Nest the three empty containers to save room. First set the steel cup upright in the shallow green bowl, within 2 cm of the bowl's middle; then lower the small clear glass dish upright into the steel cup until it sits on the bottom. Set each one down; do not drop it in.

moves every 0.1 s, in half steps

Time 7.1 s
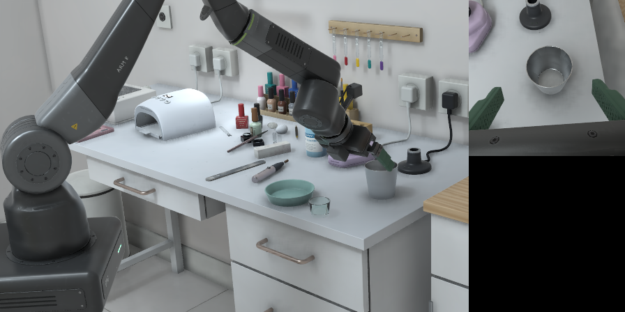C519 R558642644549571551572500431110e472525604

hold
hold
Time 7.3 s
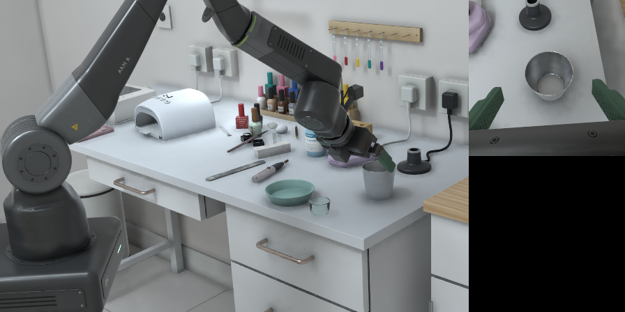C519 R558643644549571551572500431110e473526604

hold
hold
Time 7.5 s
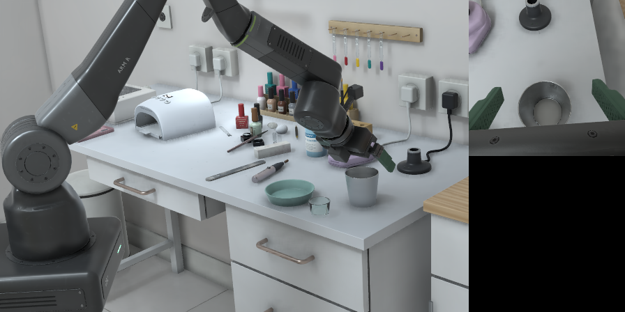C519 R558643644549571551572500431110e473526604

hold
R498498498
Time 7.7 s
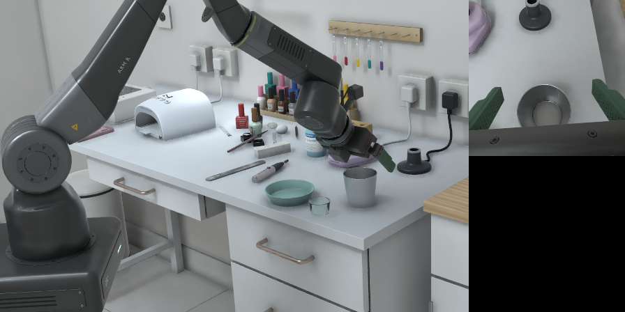C519 R558643644549571551572500431110e473526604

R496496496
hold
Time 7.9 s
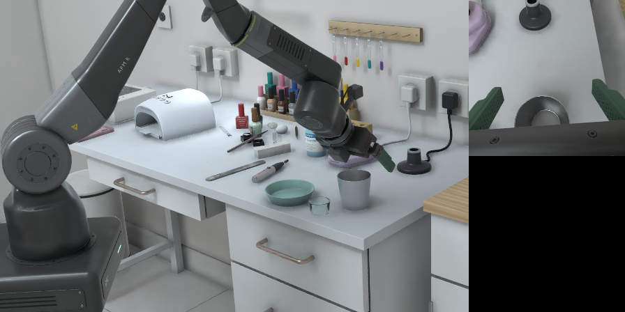C519 R558643644549571551572500431110e473526604

hold
hold
R492516497500502500496
